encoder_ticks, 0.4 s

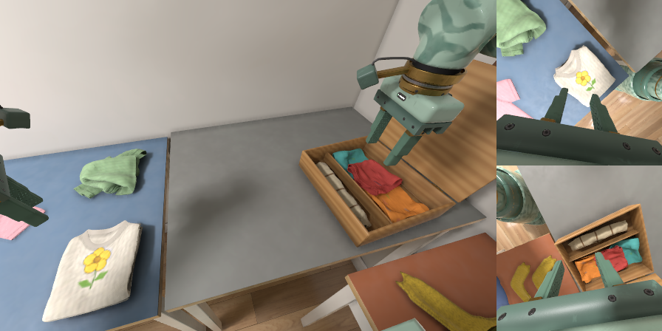R joints 141 74 -112 123 -115 122 -76, 391 -345 254, 1 0 -100, 99 -15 1, 54. L joints 113 66 -90 120 136 -112 31, 438 288 213, 7 -7 -100, -86 -50 -2, 39. Torso joints 267. Base. Head -14 46. Camera 174 -20 503, 68 -17 -72, -25 -97 0
3652,2891,775,3442,744,3441,1180,54,3333,2804,1027,3411,3598,769,2399,39,267,0,0,2048,1884,2568

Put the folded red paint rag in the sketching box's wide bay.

3647,2836,811,3526,827,3389,1405,54,3333,2805,1027,3411,3598,769,2398,39,267,0,0,2048,1886,2569
